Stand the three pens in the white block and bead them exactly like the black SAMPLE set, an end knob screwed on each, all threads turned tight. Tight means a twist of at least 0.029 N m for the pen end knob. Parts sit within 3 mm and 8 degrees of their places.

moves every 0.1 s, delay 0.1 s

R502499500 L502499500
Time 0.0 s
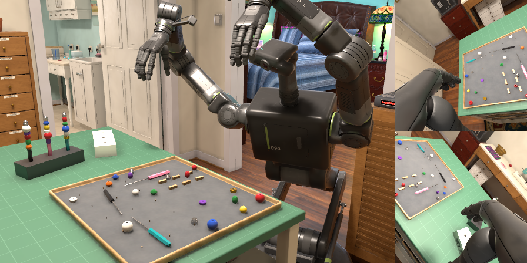C516 R468539561501600500452500412096t515488623i521606624m504606625r487607622l472604602e482536646 L533521501500600500548500588096t515512623i521394624m504394625r487393622l472396602e604523508

R502496501 L502497501
R502491502e500494502 L503491503e500493503
R503485504499500501500e501486505 L503484504499500501500e501487504
R504479504e502478507 L504479505e501482504
R503477503e503473506 L503477503e500480504
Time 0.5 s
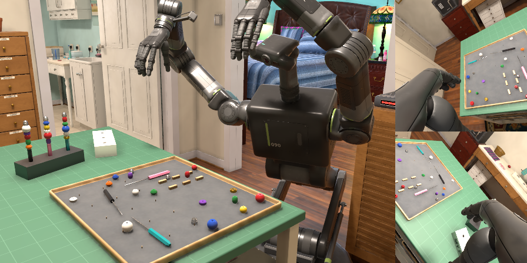C516 R469533562500600499452499412096t515488623i521606624m504606625r487607622l472604602e483531648 L533515503500600499548501588096t515512623i521394624m504394625r487393622l472396602e605517510

R502474501e504469505 L502473501e498478507
R501471500e505467504 L501472500500500500500e496478509
R501473500e504469504 L502474500e497479508
R502476500499500500500e503472505 L502477500e499480506
R502477500e503472506 L502478500e499481505
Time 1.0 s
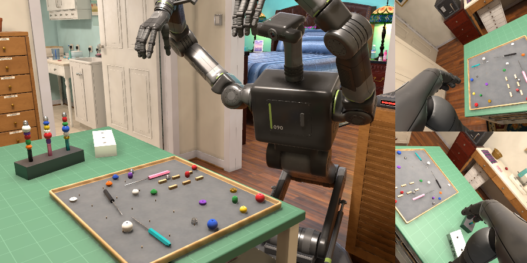C516 R469519563500600498452499412096t515488623i521606624m504606625r487607622l472604602e486514650 L534502503500600499548501588096t515512623i521394624m504394625r487393622l472396602e604506514

R501477500e504471505 L501477500e499480506
R501478500e503472504 L501477500e499480507
R501477500e503472503 L501477500e499480507
R501478500e503473504 L501479500e500481505
R501479500e503473503 L501479500e500481505
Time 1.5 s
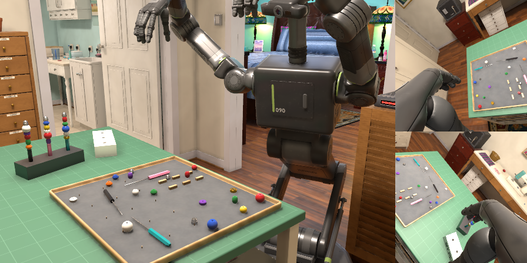C516 R469508563500600498452499412096t515488623i521606624m504606625r487607622l472604602e488498652 L533490503500600499548501588096t515512623i521394624m504394625r487393622l472396602e604495517

R502478499e503473503 L501479499e499481506
R501478499e502474502 L501479499e499481507
R501477499e502474501 L501478499e498480508
R501478499e502474501 L501478499e498480508
R501479500e502475501 L501479499e498482507
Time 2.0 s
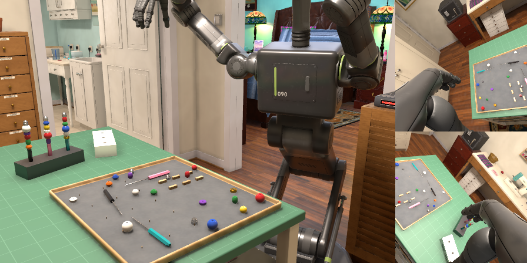C516 R469497562500600498452498412096t515488623i521606624m504606625r487607622l472604602e489484653 L533479503500600499548501588096t515512623i521394624m504394625r487393622l472396602e603484521

R501480500501500500500e502476501 L501480499e497483506
R501478499e502475500 L501479499500500500500e497482508
R501478498e501476500 L501480499e497482508
R501481499e500479501 L501482499e496484505
R501485499e499481502 L501486498e497487502
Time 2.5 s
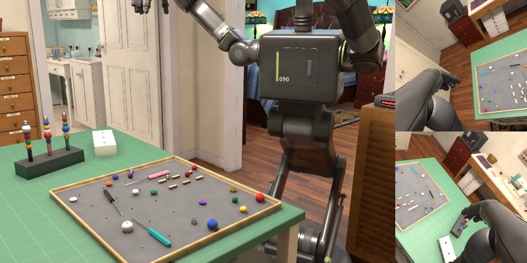C516 R468486561500600499452499412096t515488623i521606624m504606625r487607622l472604602e490471653 L533469502500600499548501588096t515512623i521394624m504394625r487393622l472396602e602475524

R501490499e498486502 L501490499500500500500e496492500
R501496499500500500500 L501496498e495499500
R501499499 L501500499501500500500
hold
hold
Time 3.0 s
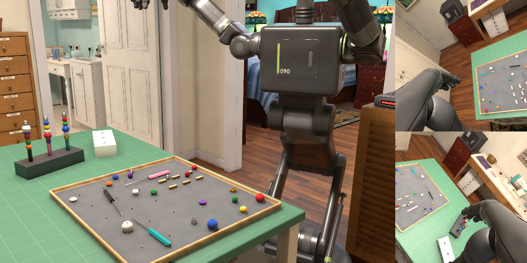C516 R468485561501600499452500412096t515488623i521606624m504606625r487607622l472604602e490467653 L532467501500600500548500588096t515512623i521394624m504394625r487393622l472396602e600474523

L502497501
R502497501
B502498496
B507495486
B512490475
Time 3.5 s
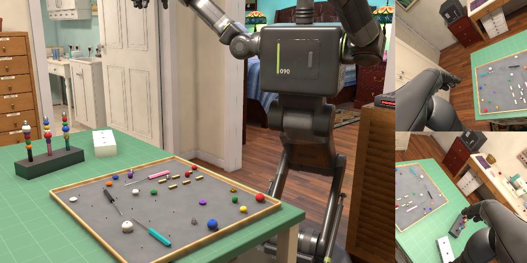C516 R467484563500600499450499413096t515488623i521606624m504606625r487607622l472604602e489467655 L530467502500600500549500587096t515512623i521394624m504394625r487393622l472396602e597474523

B517485464
B522481455
B526478446
B530474437
B533471430
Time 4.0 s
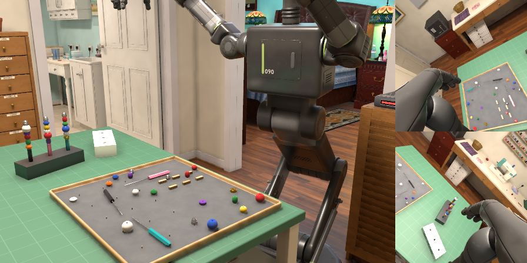C516 R444484583500600499435500424096t515488623i521606624m504606625r487607622l472604602e484467669 L495467511500600500565500576096t515512623i521394624m504394625r487393622l472396602e566474520

B535469426
B536468423
B536467422
B536467422
B535469426
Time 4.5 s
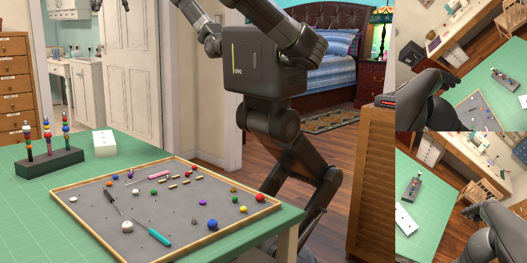C516 R417485622500600499416500446096t515488623i521606624m504606625r487607622l472604602e481467693 L446467539500600500584499555096t515512623i521394624m504394625r487393622l472396602e517474527

B533471430
B531473434
B528476440
B524479449
B520483459
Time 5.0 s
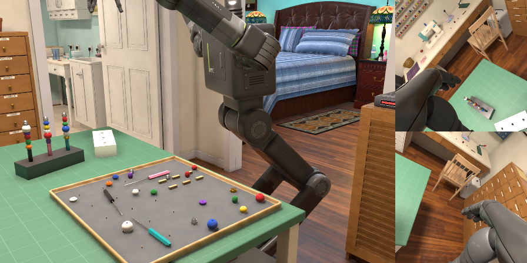C516 R406484658500600499406500467096t515488623i521606624m504606625r487607622l472604602e484467712 L414467571500600500594500533096t515512623i521394624m504394625r487393622l472396602e480474542

B515487469
B509492480
hold
hold
hold
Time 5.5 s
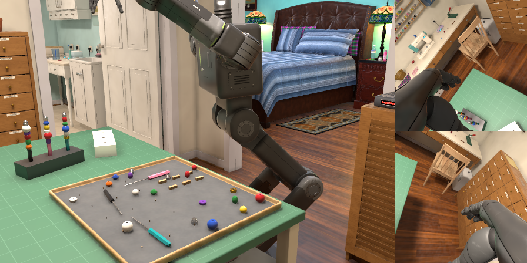C516 R404484669500600499404499473096t515488623i521606624m504606625r487607622l472604602e486467718 L407467581500600500596500527096t515512623i521394624m504394625r487393622l472396602e470474547

hold
hold
hold
hold
hold
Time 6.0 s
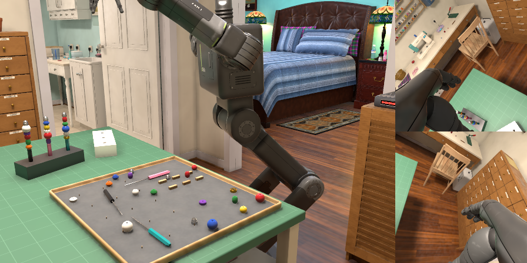C516 R404485669500600499404500473096t515488623i521606624m504606625r487607622l472604602e486467718 L406467581500600500596500527096t515512623i521394624m504394625r487393622l472396602e470474548

hold
hold
hold
hold
Li498500500m500512501r500507501l500501500
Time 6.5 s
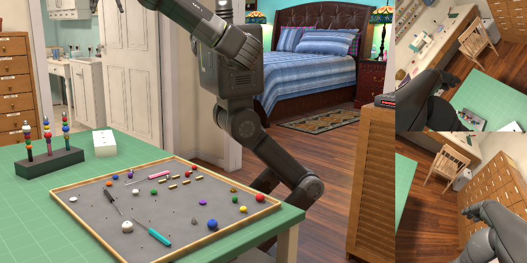C516 R404484669500600499404500473096t515488623i521606624m504606625r487607622l472604602e486467717 L407467581500600500596500527096t515512623i521394624m504394625r487393622l472396602e470474548

Li496500500m500543488r500533498l502518507
Li495500500m501558464r502561474l505549500
Lm502543455r502554453l507562474
Li498500500m502519466r504530452l505543455
Lr502507473l503515462
